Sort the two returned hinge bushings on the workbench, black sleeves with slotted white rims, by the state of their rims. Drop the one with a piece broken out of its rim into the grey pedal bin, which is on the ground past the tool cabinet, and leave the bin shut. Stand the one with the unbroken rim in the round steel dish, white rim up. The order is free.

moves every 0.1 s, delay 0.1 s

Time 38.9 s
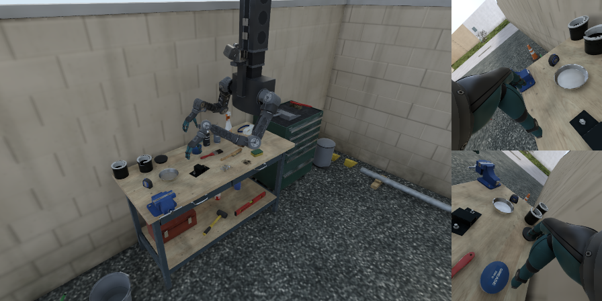C531 R429733737501600500423500436096t515488623i521606624m504606625r487607622e492720823 L445729633500600500576500565096t515512623i521394624m504394625r487393622e548715647

hold
R500497500 L500497500
R500490500e500491500 L500490500e500491500
R500481500e500482500 L500481500e500482500
R500475500e499477500 L499475500e499476500
R500474500e497478499 L500474500e499477499
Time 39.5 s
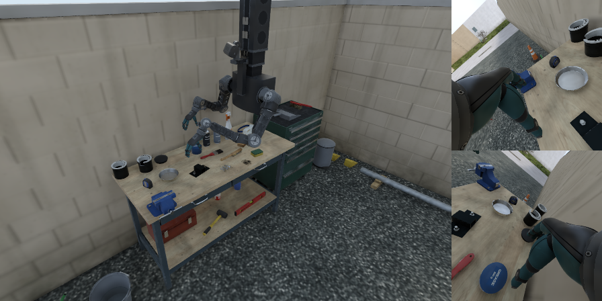C531 R429728737501600500423500436096t515488623i521606624m504606625r487607622e492717823 L445724633500600500576500565096t515512623i521394624m504394625r487393622e548711647

R500476500e498479499 L500476500e499478500
R500481500e501479500 L500481500e501479500
R500490500e504481501 L500490500e502484501
hold
hold
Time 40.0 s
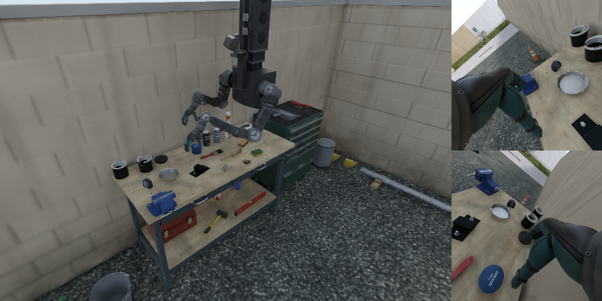C531 R429718737501600500423500436096t515488623i521606624m504606625r487607622e492706823 L445714633500600500576500565096t515512623i521394624m504394625r487393622e548700647

hold
hold
L500499500
B503500500
B511500500
B523500500
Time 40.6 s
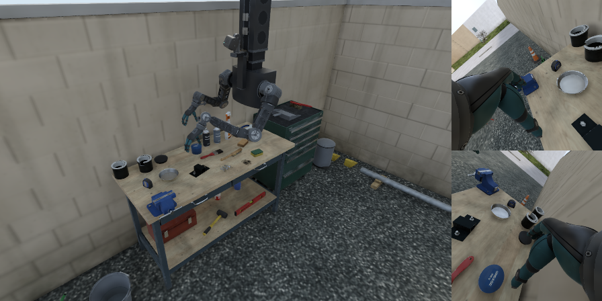C531 R429719737501600500423500436096t515488623i521606624m504606625r487607622e492706823 L445715633500600500576500565096t515512623i521394624m504394625r487393622e548700647

B535500500
B545500500
B554500500
B561500500
B566500500
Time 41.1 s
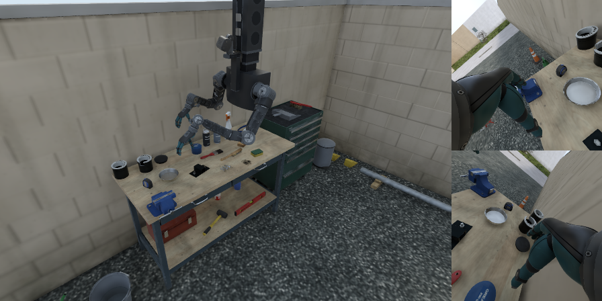C531 R415719725501600500423500436096t515488623i521606624m504606625r487607622e478705811 L431715621500600500576500565096t515512623i521394624m504394625r487393622e534700635

B569500500
B570500500
B569500500
B565500500
B560500500
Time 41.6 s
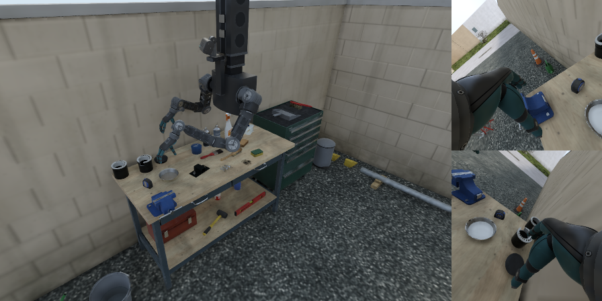C531 R387718702501600500423500436096t515488623i521606624m504606625r487607622e450706788 L404714598500600500576500565096t515512623i521394624m504394625r487393622e507700612

B553500500
B545500500
B534500500
B523500500
B511500500
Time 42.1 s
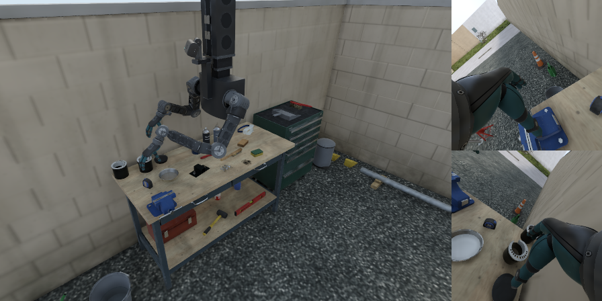C531 R367718685501600500423500436096t515488623i521606624m504606625r487607622e430706772 L384714581500600500576500565096t515512623i521394624m504394625r487393622e487700595

hold
hold
hold
hold
hold
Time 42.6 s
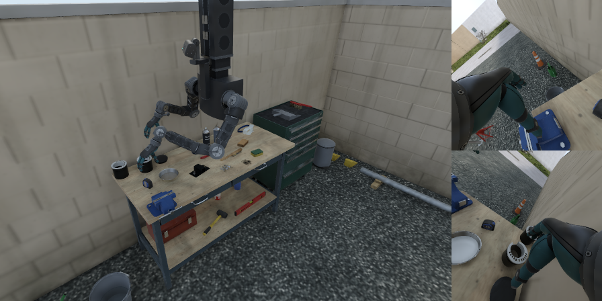C531 R366719684501600500423500436096t515488623i521606624m504606625r487607622e428706770 L382714580500600500576500565096t515512623i521394624m504394625r487393622e485700594

R491505495500504501500t500502501i500498501m500498500r500498500 L507500495500502500500e508499491
R481511489499508503500t500512501i500488501m500488500r500488500 L515500490500504500500e517499486
R472517482498512505500t500511501m500488500r500488500 L523499483500505500500e525501484
R466520479498514505500t500513500i500489500m500488500r500489500 L528500482500507500500
R462522477498515506500t500502500i500501500m500499500r500494500 L531500479500508500500
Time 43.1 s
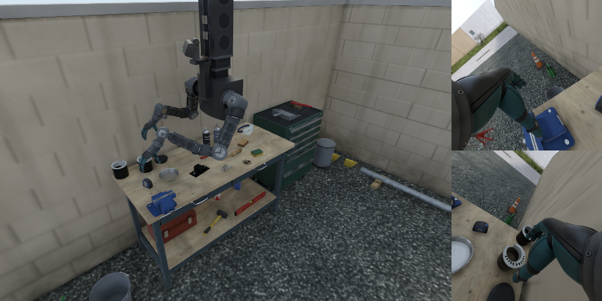C531 R359722680497600499417497444082t515498624i521595626m504596625r487596622e427708765 L387714576500600500579500561096t515512623i521394624m504394625r487393622e491700589

R461522476499516506500t500510501i500494501m500496500r500493500 L532500478500508500500
R461523477499517507500t500505500i500496500m500495500r500496500 L532500478501507500500
R460523476498517507500t500504500i500498500m500495500r500497500 L531500479501508500500
R461523476498516507500i500498499m500496500 L532499478500508500500
R461523476498516507500t500507500i500497500 L532499479500508500500
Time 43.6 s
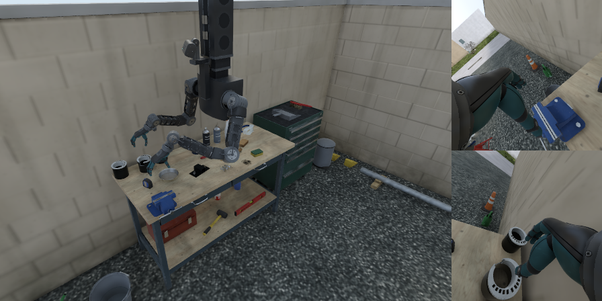C531 R338734668486599498406487469066t515508625i521589626m504588625r488588622e422714745 L403714565500600500587500549096t515512623i521394624m504394625r487393622e508700582

R461523476498516507500t501519498i500490500m500495499e486501459 L532500479500507500500
R461523476498516507500t500502500i500498500m500498500e476495465 L531500478501507500500
R461522476498516506500t500492500i500502500m500501500e472491467 L530500479501507500500
R463521478498515506500e469488469 L529500480500507500500
R471517482498513505500e475488473 L524500484500506500500
